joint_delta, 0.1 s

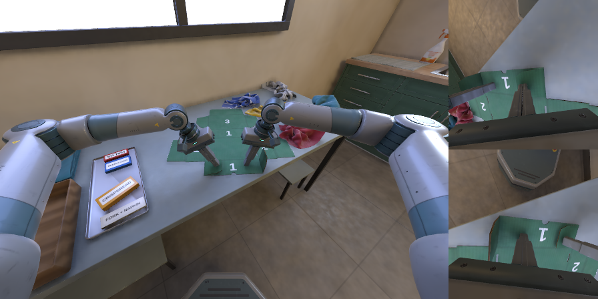R joints 86 36 -89 106 -88 77 -114, 579 -98 15, -1 24 -97, -5 97 24, 0. L joints 84 37 -88 110 -88 63 -105, 570 37 25, 3 -46 -89, -5 88 -46, 0. Torso joints 578. Base. Head 0 43. Camera 136 1 508, 73 0 -68, 0 -100 0

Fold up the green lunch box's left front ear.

R519504512505521517503504 L553484500501524566527505 B500500500
